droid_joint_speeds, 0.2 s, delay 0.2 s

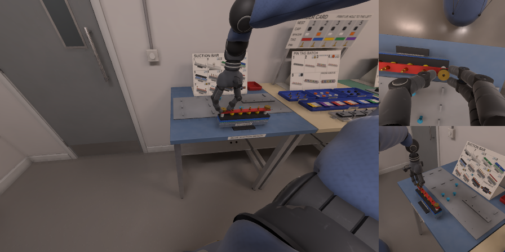R joints -8 129 18 128 -69 33 72, 531 -454 107, 0 0 -100, 33 94 0, 25, tips 0 -24 176, 15 24 178, -15 23 178. Torso joints 460. Base. Camera 129 -47 429, 69 -36 -63, -47 -88 0

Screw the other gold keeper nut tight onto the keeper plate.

[0.04, 0.07, -0.09, 0.01, 0.11, -0.02, -1.75, 0.83, 0.000, -0.006, 0.004, 0.000, 0.000, 0.000, 0.000, 0.000, 0.000, 0.000, 0.000, 0.000, 0.00]
